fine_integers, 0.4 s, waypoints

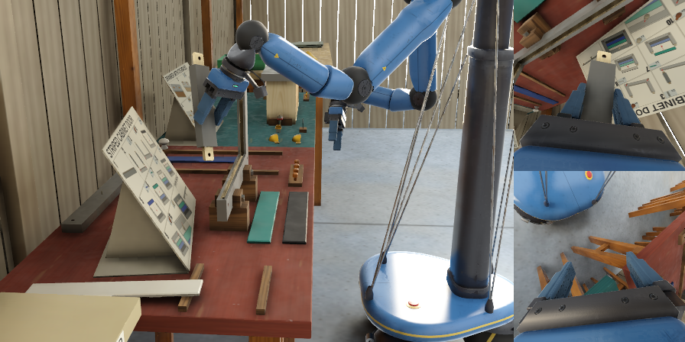R 341 -221 0, 8 56 -83, 19 81 56, 94. L 667 516 251, 50 -8 -86, 54 81 24, 49. Base. Camera 403 1893 555, 10 -95 -30, -99 -10 -1
34090,-22060,38,3229,29683,9205,9400,66728,51647,25082,8253,24833,1174,4919,0,0,0

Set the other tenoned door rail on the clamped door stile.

34106,-22051,58,3354,29643,9190,9400,60919,61694,25908,2924,24288,424,3932,-24,-43,1
